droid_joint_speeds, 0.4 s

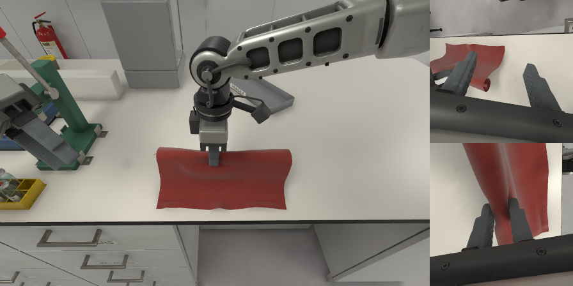R joints 109 11 -112 95 -72 71 -12, 411 2 92, 0 0 -100, -100 2 0, 21. L joints 122 78 -115 115 -48 84 14, 324 246 184, -20 -54 -82, 29 77 -57, 62. Torso joints 466. Base. Head 0 45. Camera 121 0 422, 71 0 -71, 0 -100 0

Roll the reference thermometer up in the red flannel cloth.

[0.04, 0.01, 0.16, -0.23, 0.37, 0.30, -0.01, 0.89, -0.10, 0.09, 0.00, -0.09, 0.22, -0.05, -0.12, 0.44, 0.000, 0.000, 0.000, 0.000, 0.00, 0.00]
